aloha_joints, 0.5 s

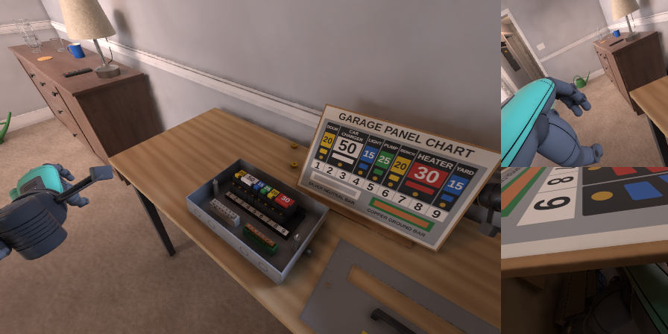R joints 26 43 15 49 85 -64 -98, 536 -565 32, 42 -7 -91, 71 65 28, 77, tips 15 1 124, 24 92 125, 7 92 125, -10 40 66, -22 39 60. L joints 2 71 -16 136 -3 -84 101, 467 359 196, 52 17 -84, -57 -66 -48, 48, tips 15 -15 124, 24 -78 125, 6 -78 125, -10 -40 66, -21 -39 60. Torso joints 287. Base. Camera 122 -5 554, 74 -5 -67, -6 -100 0
[0.044, 1.244, -0.279, 2.377, -0.056, -1.470, 1.771, 0.50, 0.015, -0.015, 0.124, 0.024, -0.078, 0.125, 0.006, -0.078, 0.125, -0.010, -0.040, 0.066, -0.021, -0.039, 0.060, 0.452, 0.755, 0.257, 0.854, 1.491, -1.111, -1.710, 0.80, 0.015, 0.001, 0.124, 0.024, 0.092, 0.125, 0.007, 0.092, 0.125, -0.010, 0.040, 0.066, -0.022, 0.039, 0.060, 0.287, 0.000, 0.000, 0.000]

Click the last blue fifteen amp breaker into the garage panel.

[0.044, 1.244, -0.279, 2.377, -0.056, -1.470, 1.771, 0.50, 0.015, -0.015, 0.124, 0.024, -0.077, 0.125, 0.006, -0.078, 0.125, -0.010, -0.040, 0.066, -0.021, -0.039, 0.059, 0.451, 0.755, 0.258, 0.855, 1.491, -1.111, -1.710, 0.63, 0.015, 0.022, 0.124, 0.023, 0.085, 0.127, 0.007, 0.082, 0.124, -0.010, 0.040, 0.063, -0.021, 0.039, 0.057, 0.287, 0.000, 0.000, 0.000]
